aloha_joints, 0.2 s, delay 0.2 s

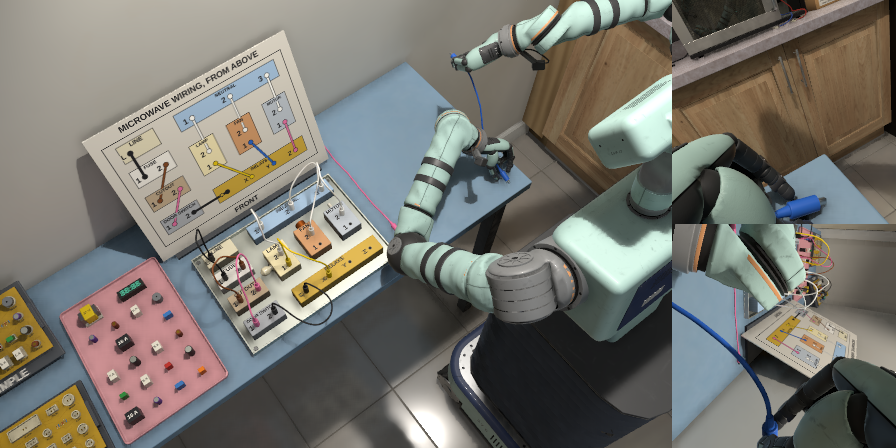R joints 95 62 -72 115 74 -47 -4, 554 -48 233, 76 0 -64, 0 100 0, 2, tips 13 29 104, 13 49 105, 5 37 54. L joints 53 20 -43 96 114 -100 15, 363 -49 17, -42 0 -91, 0 100 0, 12, tips 13 -22 105, 12 -56 106, 6 -37 62. Torso joints 233. Base. Camera -118 674 1289, 42 -23 -88, -58 -81 -6
[0.923, 0.356, -0.756, 1.667, 1.987, -1.740, 0.269, 0.15, 0.013, -0.022, 0.105, 0.012, -0.056, 0.106, 0.006, -0.037, 0.062, 1.665, 1.085, -1.261, 2.001, 1.286, -0.820, -0.064, 0.02, 0.013, 0.029, 0.104, 0.013, 0.049, 0.105, 0.005, 0.037, 0.054, 0.233, 0.000, 0.000, 0.000]

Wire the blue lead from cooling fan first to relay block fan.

[0.920, 0.358, -0.757, 1.671, 1.987, -1.739, 0.270, 0.08, 0.013, -0.027, 0.105, 0.013, -0.051, 0.106, 0.006, -0.037, 0.062, 1.665, 1.085, -1.262, 2.001, 1.286, -0.820, -0.065, 0.00, 0.014, 0.035, 0.103, 0.014, 0.044, 0.104, 0.005, 0.037, 0.053, 0.233, 0.000, 0.000, 0.000]
